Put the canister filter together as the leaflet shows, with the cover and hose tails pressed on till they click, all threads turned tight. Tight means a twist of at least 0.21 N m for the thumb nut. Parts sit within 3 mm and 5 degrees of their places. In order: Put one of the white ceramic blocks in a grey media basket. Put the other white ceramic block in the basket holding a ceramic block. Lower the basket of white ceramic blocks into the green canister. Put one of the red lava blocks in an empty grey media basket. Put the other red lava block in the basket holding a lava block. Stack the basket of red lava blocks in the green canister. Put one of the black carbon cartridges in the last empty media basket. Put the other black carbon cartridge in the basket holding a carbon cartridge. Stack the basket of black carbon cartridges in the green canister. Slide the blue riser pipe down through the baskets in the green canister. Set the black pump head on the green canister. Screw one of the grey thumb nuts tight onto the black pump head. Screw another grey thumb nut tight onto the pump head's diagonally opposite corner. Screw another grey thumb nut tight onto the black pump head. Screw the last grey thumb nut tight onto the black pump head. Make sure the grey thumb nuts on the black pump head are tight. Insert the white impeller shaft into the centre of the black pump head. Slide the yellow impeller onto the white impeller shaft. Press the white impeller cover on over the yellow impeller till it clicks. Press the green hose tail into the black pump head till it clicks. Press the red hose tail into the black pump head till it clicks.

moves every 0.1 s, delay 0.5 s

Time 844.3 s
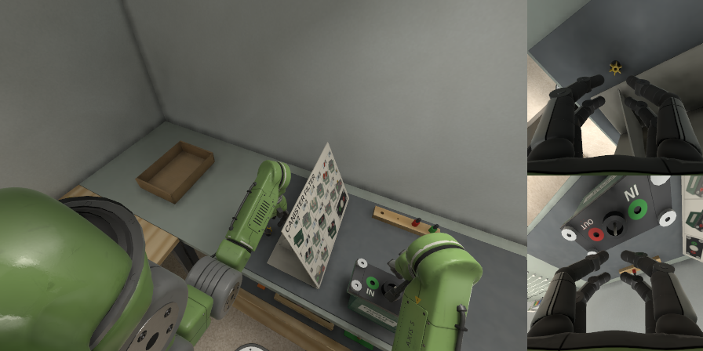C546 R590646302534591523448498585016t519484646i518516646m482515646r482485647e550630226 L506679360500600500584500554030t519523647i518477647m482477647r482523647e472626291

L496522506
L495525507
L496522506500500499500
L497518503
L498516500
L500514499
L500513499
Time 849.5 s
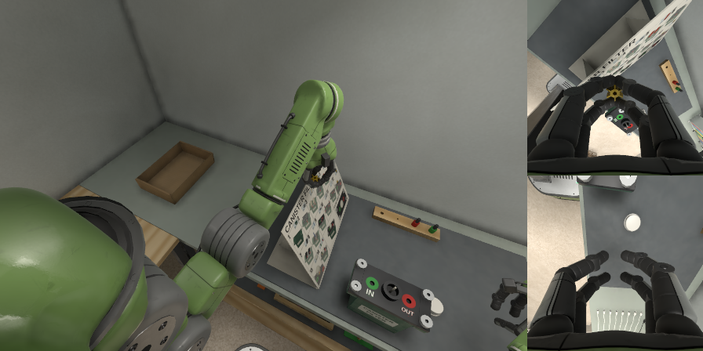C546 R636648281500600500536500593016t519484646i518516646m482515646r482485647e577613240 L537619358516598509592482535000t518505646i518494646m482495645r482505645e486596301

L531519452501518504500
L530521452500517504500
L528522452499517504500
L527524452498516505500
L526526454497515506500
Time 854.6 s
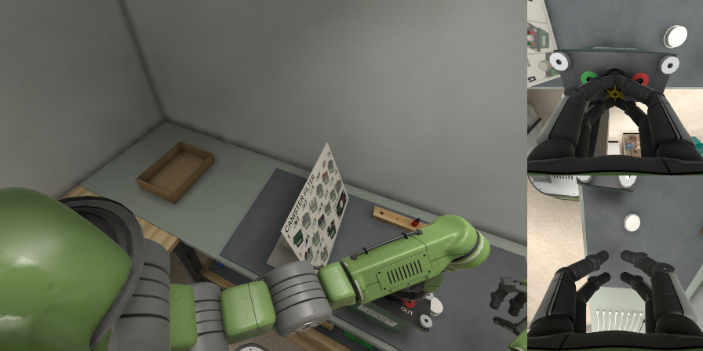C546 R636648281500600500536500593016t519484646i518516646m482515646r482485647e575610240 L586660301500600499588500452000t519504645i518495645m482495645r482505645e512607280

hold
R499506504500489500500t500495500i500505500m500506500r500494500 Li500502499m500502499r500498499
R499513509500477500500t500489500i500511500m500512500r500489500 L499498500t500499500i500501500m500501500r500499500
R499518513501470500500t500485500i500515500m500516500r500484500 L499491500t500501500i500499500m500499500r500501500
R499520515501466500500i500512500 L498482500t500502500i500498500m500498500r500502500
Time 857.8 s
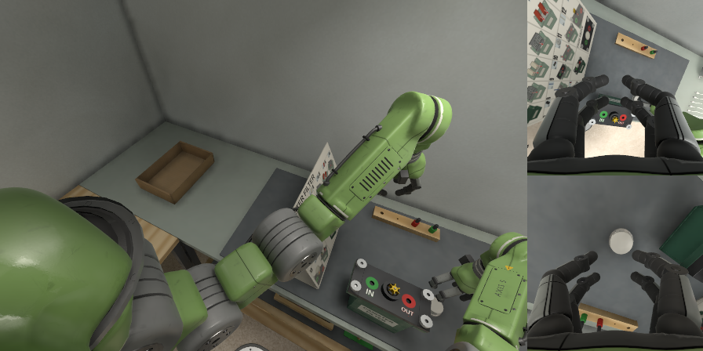C546 R634680303500600500400500495048t519468646i518532647m482532646r482468647e578615249 L581614348528594520595476481018t519517647i518483647m482483647r482517646e508594298

R493516492
R492521490500500499500
R492520490
R493518493e496505495
R496514496
R498513498
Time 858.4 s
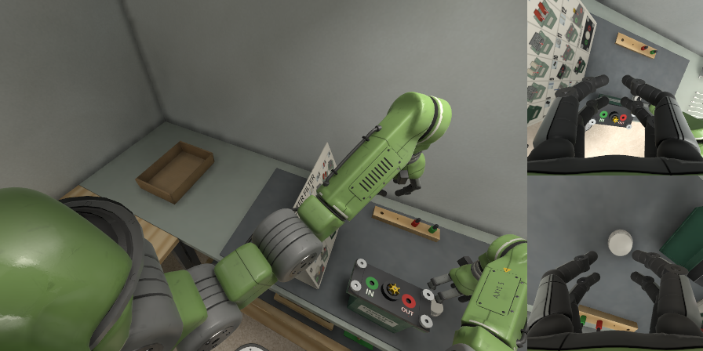C546 R633683302499600500400499495048t519468646i518532647m482532646r482468647e578616249 L581614348528594520595476481018t519517647i518483647m482483647r482517646e508594298

R499512499
R499511499
R499510500
R498506499
R498501499
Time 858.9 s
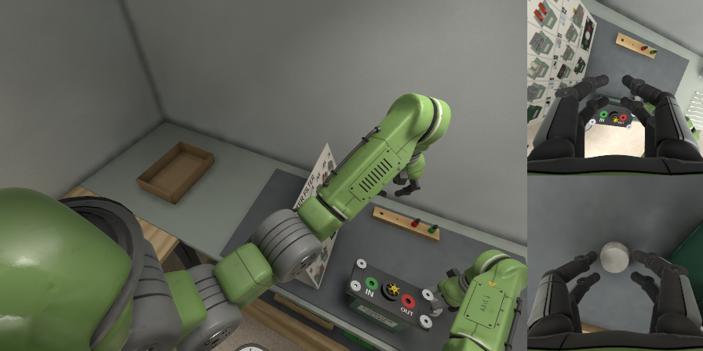C546 R630693299500600500400500495048t519468646i518532647m482532646r482468647e575620246 L581614348528594520595476481018t519517647i518483647m482483647r482517646e508594298

hold
hold
Rt500505500i500495500m500495500r500505500
hold
Rt500505500i500495500r500505500
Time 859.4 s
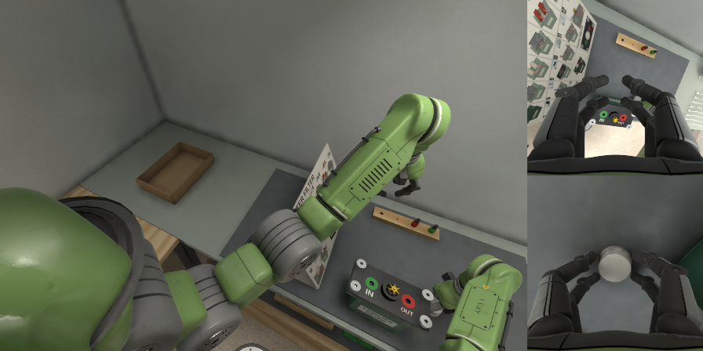C546 R630699299500600500400500495048t519468646i518532647m482532646r482468647e575622246 L581614348528594520595476481018t519517647i518483647m482483647r482517646e508594298

Rt500505500i500495500m500495500r500505500
Rt500505500i500495500m500495500r500505500
Rt500505500i500495500r500505500
Rt499500500i500495500m500501500r500505500
Rt500503499i500496499m500496499r500504499
Rt500509497i500487496m500485496r500513496
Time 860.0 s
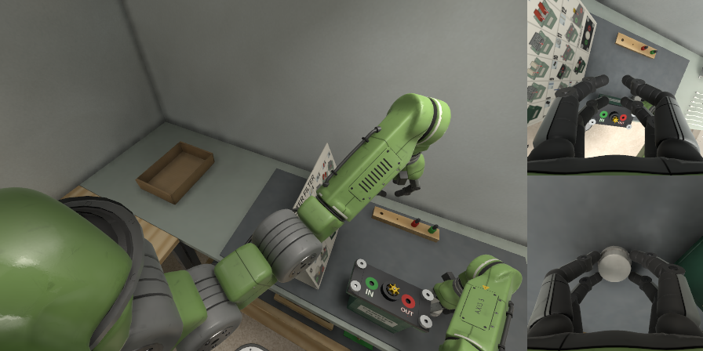C546 R630699299500600500400500495039t519473646i518528647m482528646r482472647e575622246 L581614348528594520595476481018t519517647i518483647m482483647r482517646e508594298

Rt500516495i500478492m500476492r500522492
Rt500517494i500476490m500474490r500525490
Rm500476491
hold
Ri500478491
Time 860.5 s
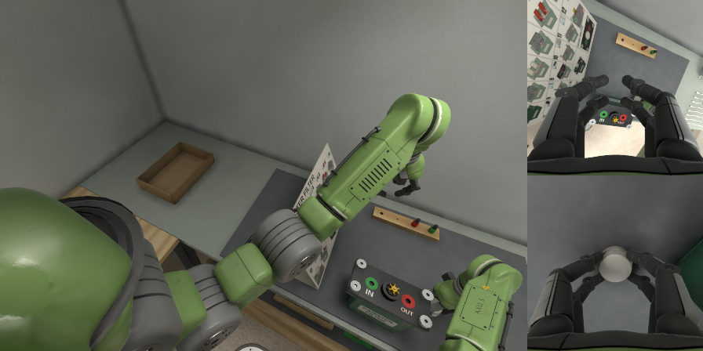C546 R630699299500600500400500495031t518476647i518523647m482526647r482476647e575622246 L581614348528594520595476481018t519517647i518483647m482483647r482517646e508594298

hold
R499495500
R498489500
R499481501
R500474503 L498499499
R503469506
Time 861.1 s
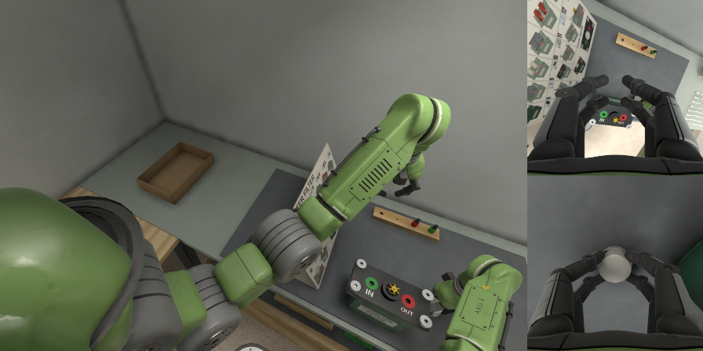C546 R630699299500600500400500495026t519479646i518521646m482522646r482478646e575622246 L581614348528594520595476481018t519517647i518483647m482483647r482517646e508594298

R507468510e505494505 Le497492499
R507468515499504501500
R501471519499509503500
R491471521500513503500
R480468521501517503500
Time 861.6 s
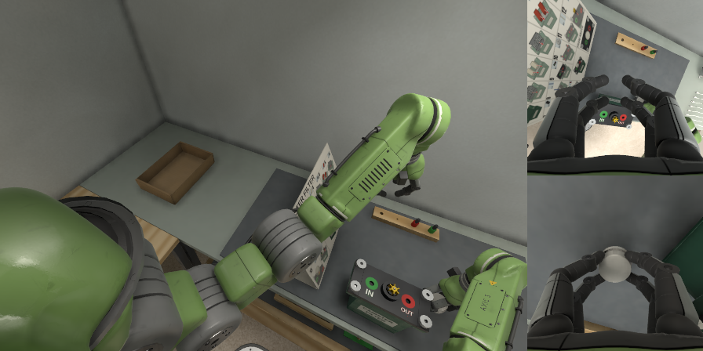C546 R631690300501600500400501496026t519479646i518521646m482522646r482478646e574620246 L581614348528594520595476481018t519517647i518483647m482483647r482517646e508594298

R470466517501519502500
R460466512502521500500
R454468507502519500500
R451470502500513500500
R450474498499509500500
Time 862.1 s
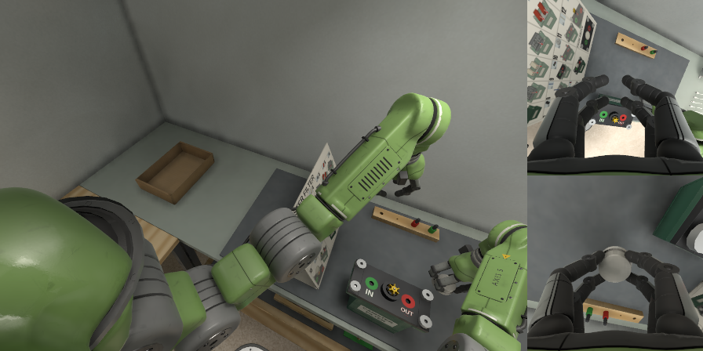C546 R630674309497600500401497511026t519479646i518521646m482522646r482478646e578615252 L581614348528594520595476481018t519517647i518483647m482483647r482517646e507592297

R450478496498507499500
R457483495497505499500
R467489494497503499500
R479494495498502500500
hold
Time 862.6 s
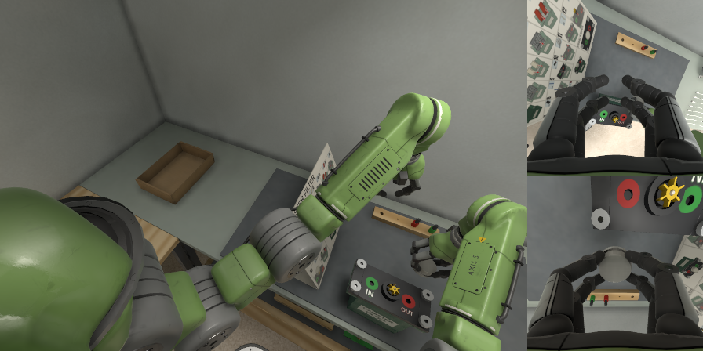C546 R609657314498600503409497541026t519479646i518521646m482522646r482478646e569613250 L581614348528594520595476481018t519517647i518483647m482483647r482517646e507592298

hold
hold
R499499499
R496500495
R493504487
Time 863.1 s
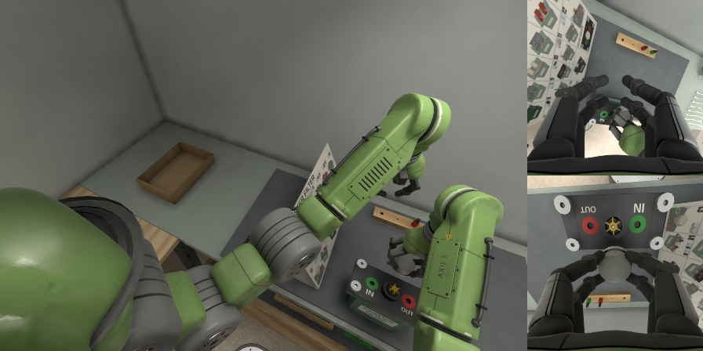C546 R591650312500600500412500548026t519479646i518521646m482522646r482478646e560610245 L581614348528594520595476481018t519517647i518483647m482483647r482517646e508592298

R490506481
R489507479
R490508481e493510484
R492509485499500500500e494512489 Le501500501
R495511490e496509493
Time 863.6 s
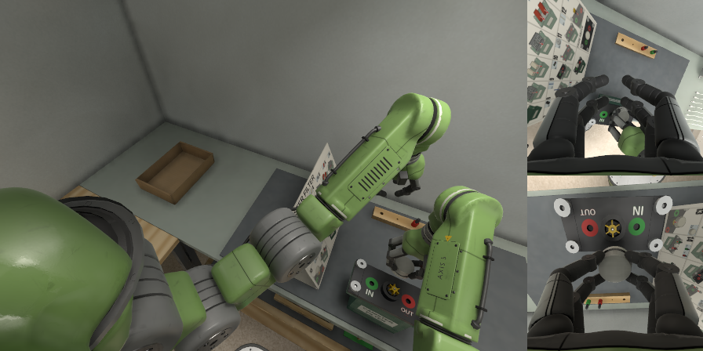C546 R591651310500600500412500548026t519479646i518521646m482522646r482478646e559610244 L581614348528594520595476481018t519517647i518483647m482483647r482517646e507592297

R497511496
R499511499
R499509499
R499507499
R499506499
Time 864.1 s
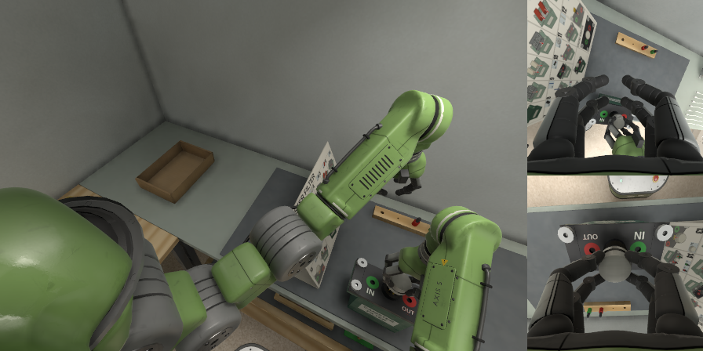C546 R586654302500600500412500548026t519479646i518521646m482522646r482478646e555614236 L581613348528594520595476481018t519517647i518483647m482483647r482517646e508591298

R499505499
hold
hold
Rt499515494i501479492m501477491r501524490
hold
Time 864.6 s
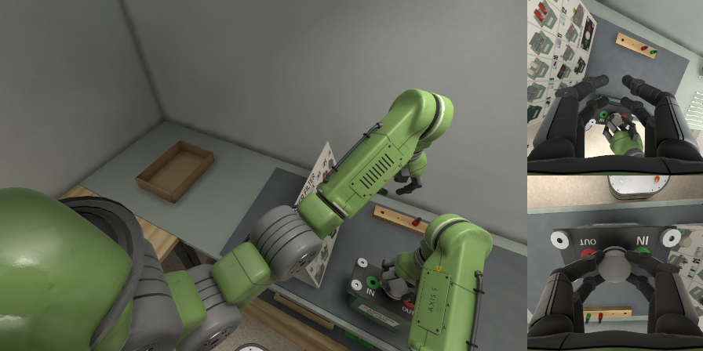C546 R586659301500600499412500548026t519479646i518521646m482522646r482478646e554617234 L581612348528594520595476481018t519517647i518483647m482483647r482517646e507591298

R498505499t499527486i501463480m501461479r501540477
R498511499t499541473i501447459m501446458r501555455
R498518498t499544469i501444453m501443451r501558448
R499523498t499544469i500444452m500444451r500558449e498509496
R499526498499500499500
Rt498543471i500444454
R501501502500500500500
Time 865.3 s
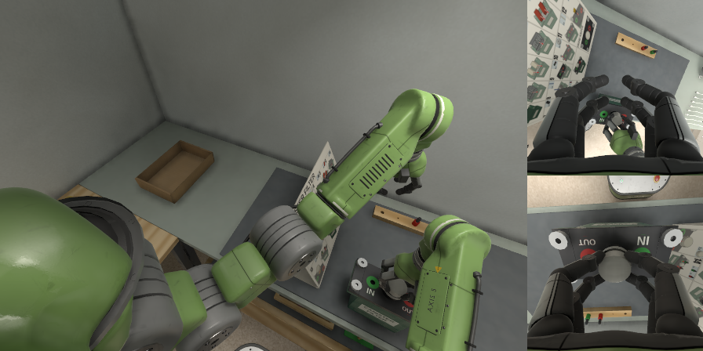C546 R586660301500600500412500548024t519480645i518520645m482521645r482478646e555618235 L581612348528594520595476481018t519517647i518483647m482483647r482517646e508591298

hold
R502500503501500499500t498542472r500557451
hold
hold
hold
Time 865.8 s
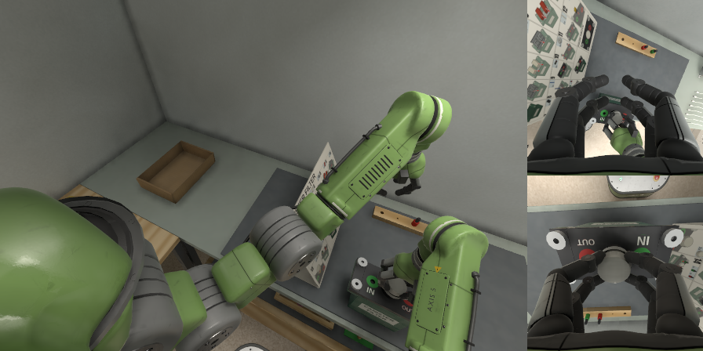C546 R587661302499600500412499548023t520481643i518520643m482520645r482479645e556619237 L582613349528594520595475481018t519517647i518483647m482483647r482517646e509591300

hold
hold
R500498501
R500496501
hold
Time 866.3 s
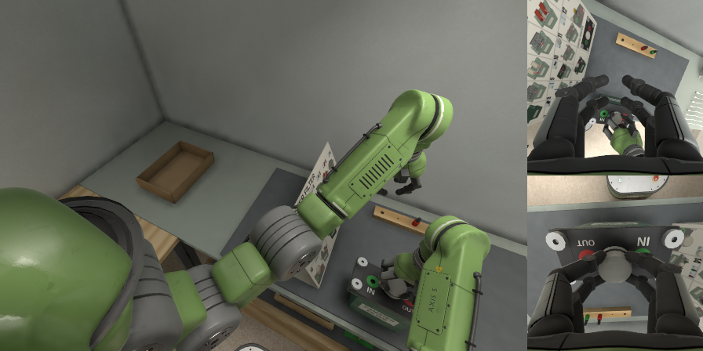C546 R587661302499600500412499548023t520482643i518521644m482521645r482479645e555618235 L581613349528594520595476481018t519517647i518483647m482483647r482517646e508591298

hold
hold
R500493500t498538477i500447460m500447459r500553460
R499488500t498533482i500452468m500452467r500548468
R498484499t498528487i500458476m500458475r500542476
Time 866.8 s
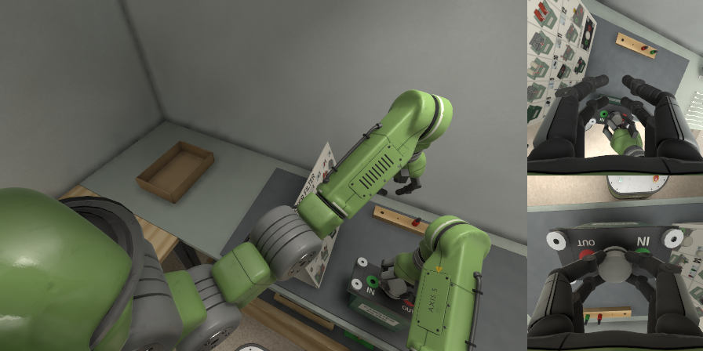C546 R587660302499600500412499548023t520482643i518521644m482521645r482479645e555618235 L581613349528594520595476481018t519517647i518483647m482483647r482517646e508591298

R498481499t498522491i500464483m500465482r500535483
R498479499t498519493i500468486m500469486r500531487
R499480499t498518493i500471487m500471487r500529487
R499488499t499518493i500473488m500473488r500528488
Rt499517494i500475490m500475489r500527489
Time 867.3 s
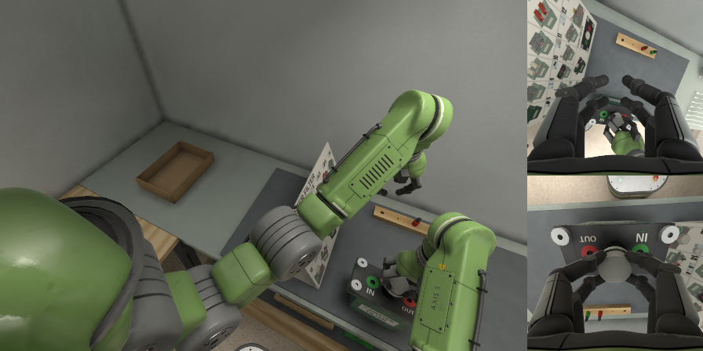C546 R587657302499600500412499548023t520482643i518521644m482521645r482479645e555617235 L581613348528594520595476481018t519517647i518483647m482483647r482517646e507591298

Ri500476490m500476490r500526490
Rt498516494r500525490
Ri500477491m500477491
Rr500524490
hold
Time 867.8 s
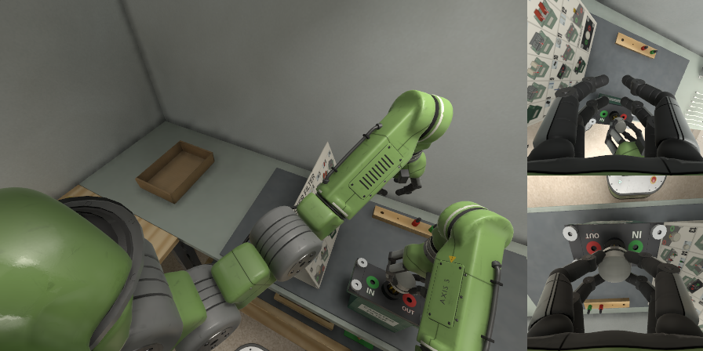C546 R587649302499600500412499548024t520480645i518520645m482521645r482478646e555611236 L581613348528594520595476481018t519517647i518483647m482483647r482517646e507591298

Rm500477491r500523491
Ri500478491
Rt499515494m500478491
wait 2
R498507498
R498514497
R497517497500500499500
R498517498
R498515498
R498511499
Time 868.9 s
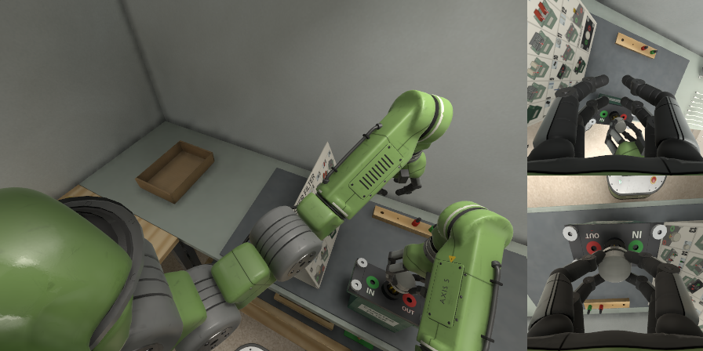C546 R587649302499600500412499548024t520480645i518520645m482522646r482478646e555611236 L581613348528594520595476481018t519517647i518483647m482483647r482517646e507591298

R499508499
R499506499
R499503499
R499502499499500500500
hold
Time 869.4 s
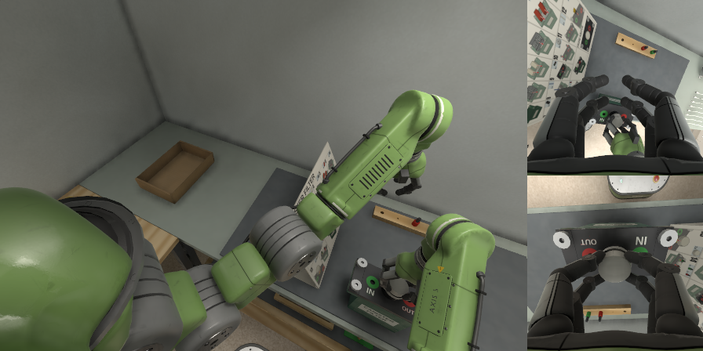C546 R586658301500600500412500548024t520480645i518520645m482522646r482478646e554617234 L581613348528594520595476481018t519517647i518483647m482483647r482517646e507591298

hold
R499501500t499516494m499479492r499522492
hold
R500502500
R500501500
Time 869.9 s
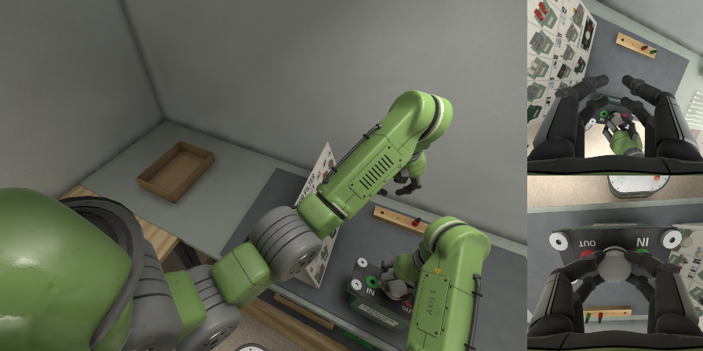C546 R586660301500600500412500548024t520480645i518520645m482522645r482478646e554619234 L581613348528594520595476481018t519517647i518483647m482483647r482517646e508591298

hold
hold
hold
hold
R499503499t499528486i499462479m499462481r499539480
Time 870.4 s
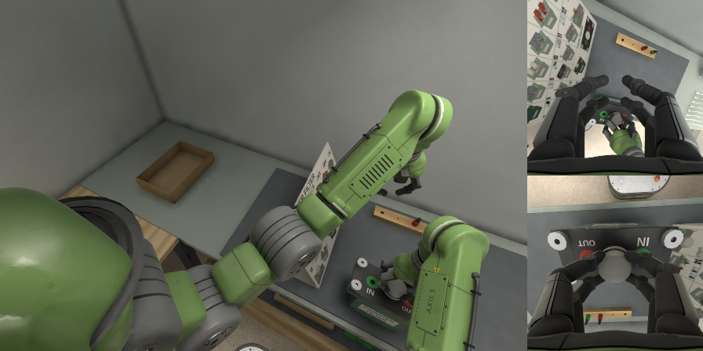C546 R586661301500600499412500548024t520480645i518520645m482522646r482478646e554618234 L581613348528594520595476481018t519517647i518483647m482483647r482517646e507591298

R499505499t499541472i500447458m500446460r500555459
R499507499t498544467i500444450m500443452r500558451
R499510499i500444449
R499512499t497541469m500443451r500557452
R499513500t497541471i500443452r500557451
R499514500
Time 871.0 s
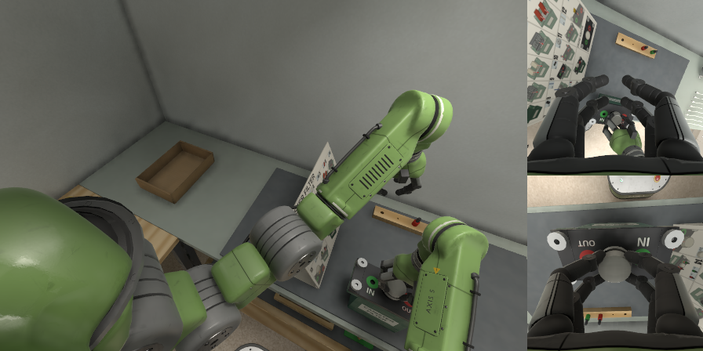C546 R586661301500600500412500548023t520481645i518520645m482521645r482479646e554619234 L581613348528594520595476481018t519517647i518483647m482483647r482517646e508591298

hold
hold
R500516500
R500519500
R499521500
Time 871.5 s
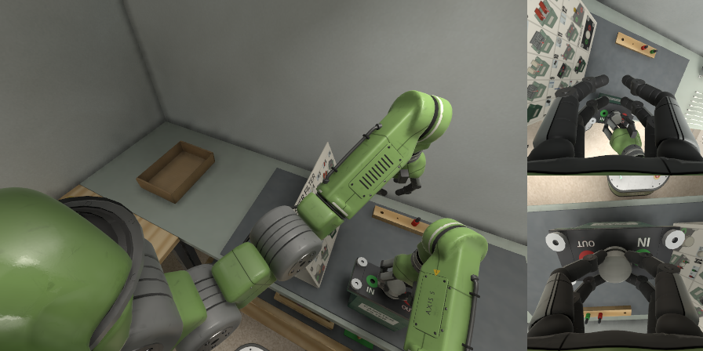C546 R587662303500600502412499548022t520482644i518521644m482521645r482479645e555620235 L581613349528594520595476481018t519517647i518483647m482483647r482517646e508591299

R499523500
hold
hold
R499519500
R499514500
R499509500
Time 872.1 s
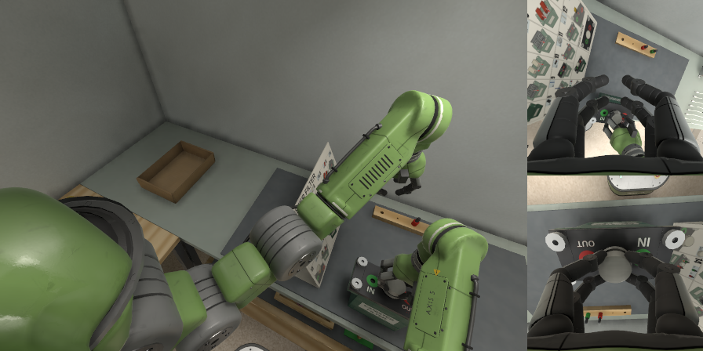C546 R588662303501600502412500548022t520482644i518521644m482521645r482479645e556621236 L582613349528594520595475481018t519517647i518483647m482483647r482517646e509591300

R499504499
R499500499
R498497500
R498496499
hold
R498496499
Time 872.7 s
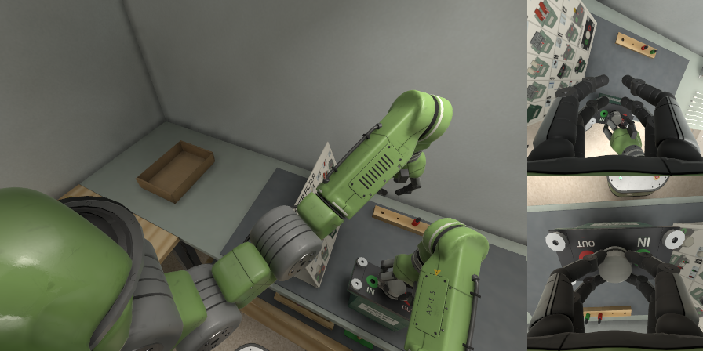C546 R587661302500600501412499548022t520482644i518520645m482521645r482479645e555620235 L581613349528594520595476481018t519517647i518483647m482483647r482517646e508591299

hold
Rt498533480i500452467m500451467r500548467
Rt499512495i500480493m500480493r500520493
Rt500499500i500500501m500500501r500500501
Rt500499500i500501500m500501500r500499500
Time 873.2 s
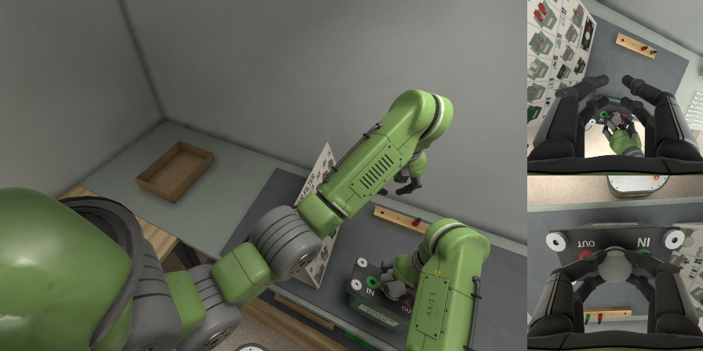C546 R586661301500600501412499548022t520482644i518521645m482521645r482480645e553620233 L581613348528594520595476481018t519517647i518483647m482483647r482517646e507591298

Rt500499499i500501499m500501499r500499499
Rt500499499i500501499m500501499r500499499
Rt499496500i500504500m500504500r500495500
Rt498493501i500506500m500505500r500494500
Rt498491502i500506501m500506501r500494501
Rt499495502i500504501m500503501r500497501
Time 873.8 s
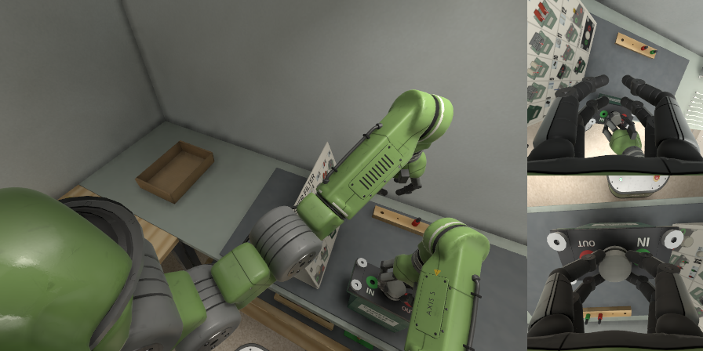C546 R586661301500600500412500548027t521479645i518523646m482523646r482477646e554619233 L581613348528594520595476481018t519517647i518483647m482483647r482517646e507591298

Rt499498501i500501501
R499494499
R499487499
R498482499
R498480499
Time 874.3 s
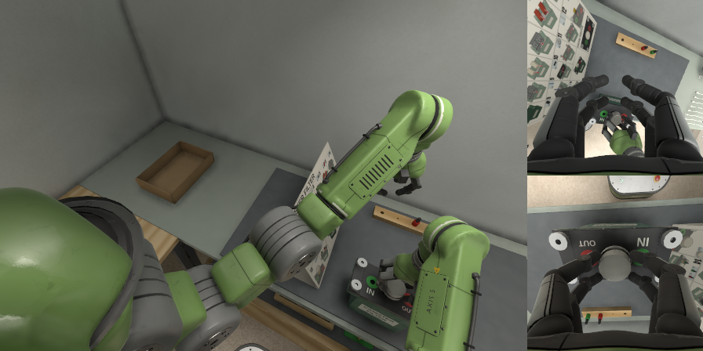C546 R586660301500600500412500548041t519472646i518529646m482529646r482471646e554619234 L581613348528594520595476481018t519517647i518483647m482483647r482517646e507591298

R499480499
R499484499
R499490500
R499496500
hold
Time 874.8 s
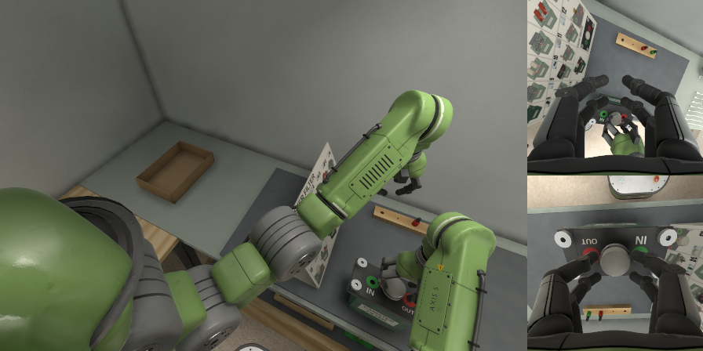C546 R586656301500600500412500548044t518470647i518530647m482530647r482470647e554616234 L581613348528594520595476481018t519517647i518483647m482483647r482517646e507591298

hold
B500497503
B500489512
B500477526
B500465539
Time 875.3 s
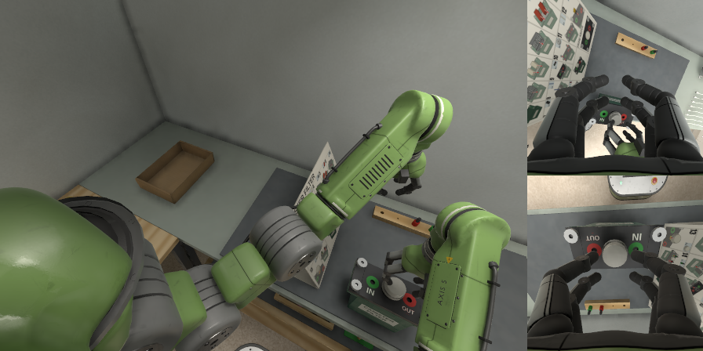C546 R586649301500600499412500548044t518470647i518530647m482530647r482470647e555611235 L581613348528594520595476481018t519517647i518483647m482483647r482517646e507591298

B500455549
B501450554
B501448557
B501449557
B501453553
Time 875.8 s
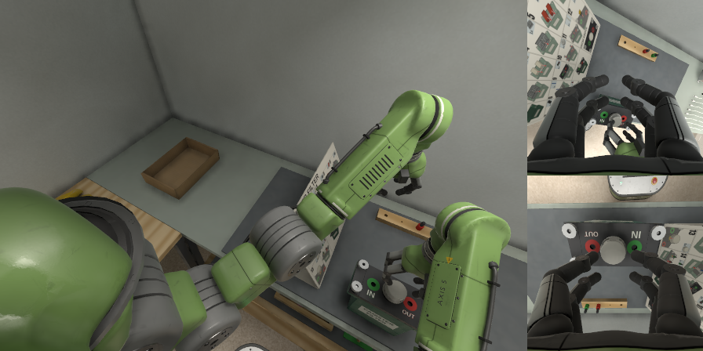C547 R587649300501600499412501548044t518470647i518530647m482530647r482470647e555611234 L582613348529594519595475481018t519517647i518483647m482483647r482517646e509591297

B501460545
B501469535
B500481522
hold
hold
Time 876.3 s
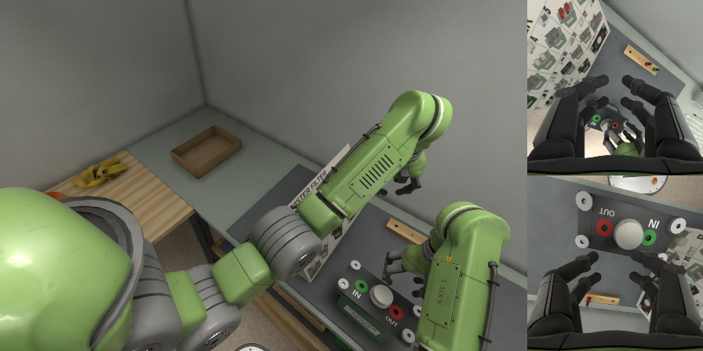C546 R586649302500600500412500548044t518470647i518530647m482530647r482470647e552611236 L581613349528594520595476481018t519517647i518483647m482483647r482517646e506591300

hold
hold
hold
hold
hold
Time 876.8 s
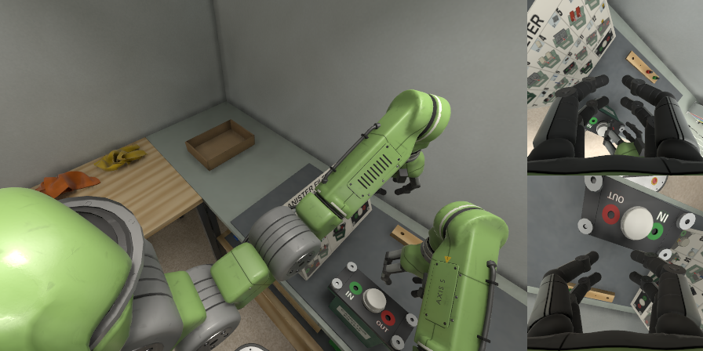C546 R585649301500600499412500548044t518470647i518530647m482530647r482470647e553611236 L580613349528594520595476481018t519517647i518483647m482483647r482517646e505591299

hold
hold
hold
R510500505501498499500t500503500i500496500m500496500r500504500
R525503510t500509500i500494500m500494500r500506500
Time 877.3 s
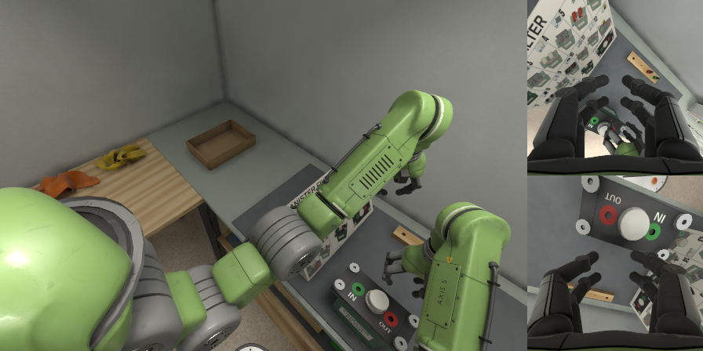C546 R586649301500600499412500548044t518470647i518530647m482530647r482470647e555611235 L581613348528594520595476481018t519517647i518483647m482483647r482517646e507591298

R538508515502505498500t500505500
R548511518504513496500t500505500i500494500m500494500r500506500
R553513519505518496500t500501500i500498500m500498500r500502500
R554514519506518496500t500511497i500484495m500484495r500516495
R553514520506512495500t500502500i500497500m500497500r500503500
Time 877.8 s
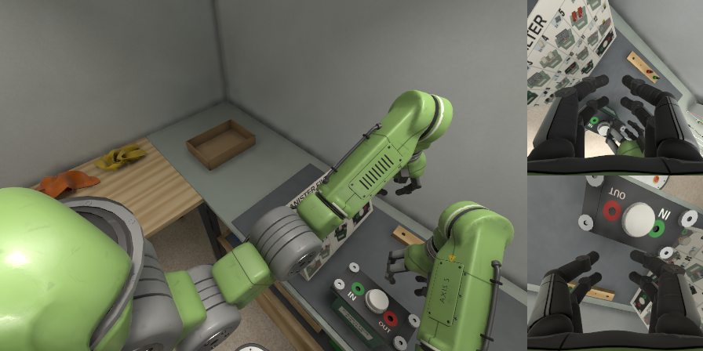C546 R590649302501600500411500546041t518471647i518528647m482528647r482471647e556611236 L581613348528594520595476481018t519517647i518483647m482483647r482517646e508591298

R553514520505505495500t500508497i500487496m500487496r500513496
R553514520505502495500t500497502i500505502m500505502r500495502
R553515520505502495500t500497501
R553515520506503494500
R553514519506504494500
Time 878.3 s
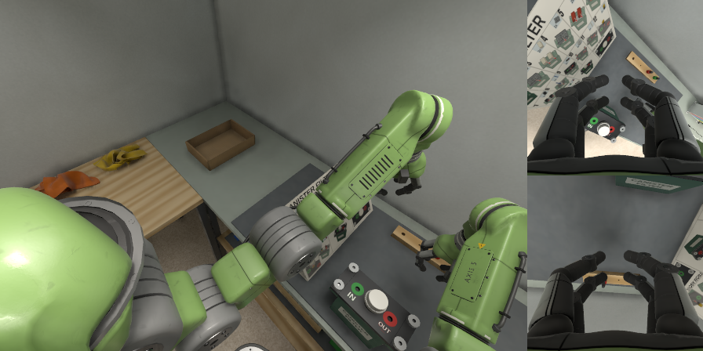C546 R616656312506600506425501566018t518482645i518516645m482517645r482483645e567617248 L581613348528594520595476481018t519517647i518483647m482483647r482517646e507591298

R552514519506504495500
R548512518505503496500
R538509515504502496500
R526506510504501496500
R512503505
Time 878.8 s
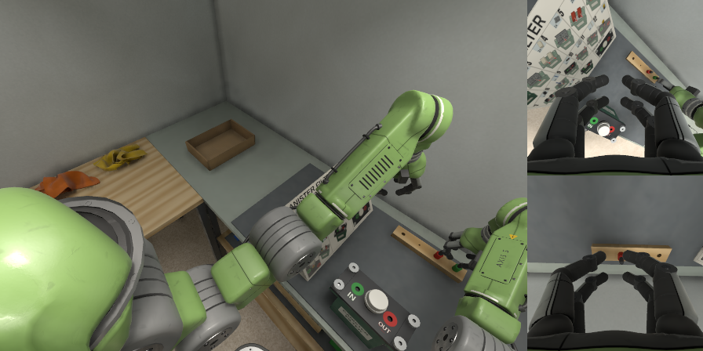C546 R646665324514598513429501570023t518480646i518519647m482519646r482480647e583616259 L581613348528594520595476481018t519517647i518483647m482483647r482517646e507591297

hold
hold
R498499499
R499499499
R498501499e501493502
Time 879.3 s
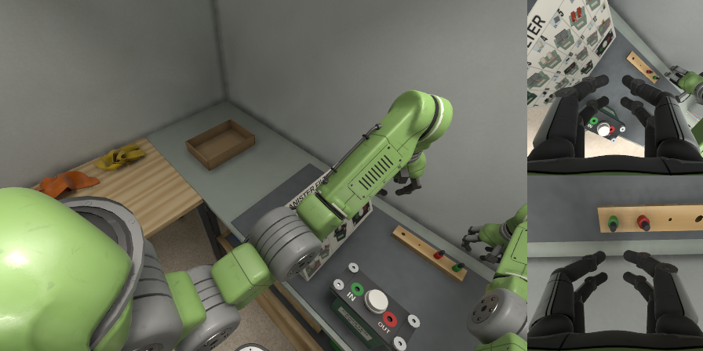C546 R667671332520596518432500573024t518480646i518520647m482520647r482480647e597607267 L581613348528594520595476481018t519517647i518483647m482483647r482517646e506591297

R495508496e499498500
R493515494e496506497
R491521492e495512496
R492520492500501500500e496510496
R494517494e498506498
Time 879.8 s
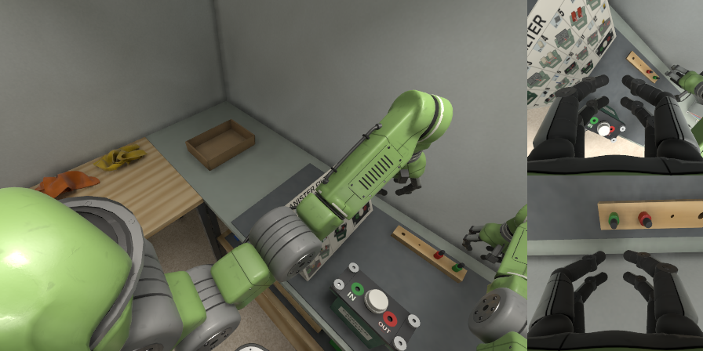C546 R668671332520596519432500573024t518480646i518520647m482520647r482480647e598606267 L581613348528594520595476481018t519517647i518483647m482483647r482517646e507591297

R496514496e500503500
R497512499e501500502
R498511499e502499503
R498510499
R498509499
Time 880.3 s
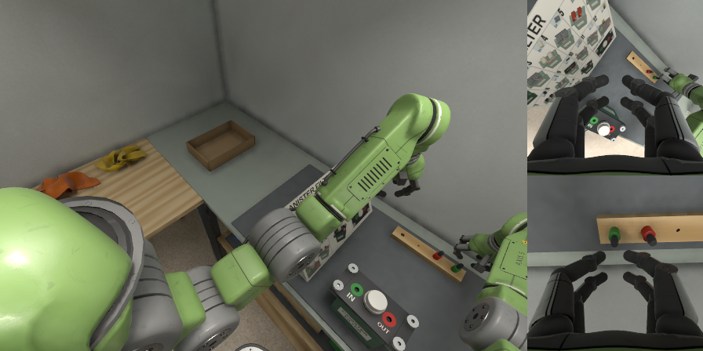C546 R665682329520596519432500574024t518480646i518520647m482520647r482480647e596611265 L581614348528594520595476481018t519517647i518483647m482483647r482517646e507592297

R498505499
hold
hold
hold
hold
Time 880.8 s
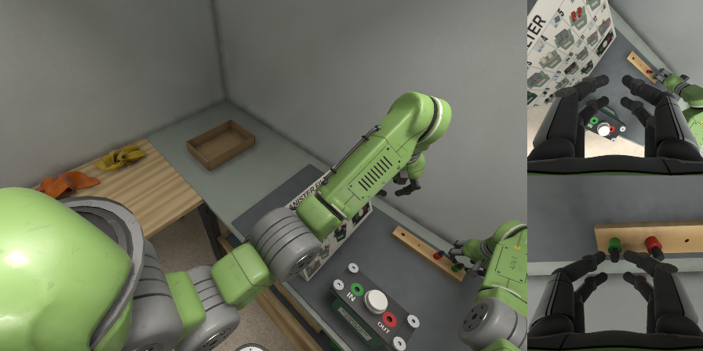C546 R664689328520596518433500574024t518480646i518520647m482520647r482480647e596612265 L581614348528594520595476481018t519517647i518483647m482483647r482517646e507592297

hold
R498497500
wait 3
R498499498500499500500
hold
R498499498
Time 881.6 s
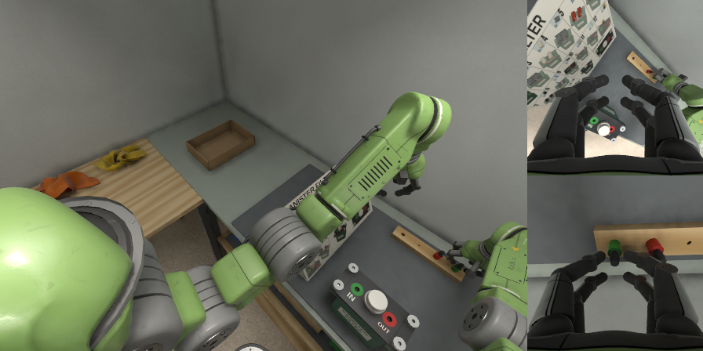C546 R664690329520596519432500574024t518480646i518520647m482520647r482480647e596612265 L581614348528594520595476481018t519517647i518483647m482483647r482517646e507592297

hold
Rt500504500i500495500m500495500r500505500
hold
Rt500504500i500495500m500495500r500505500
Rt500504500i500495500m500495500r500505500
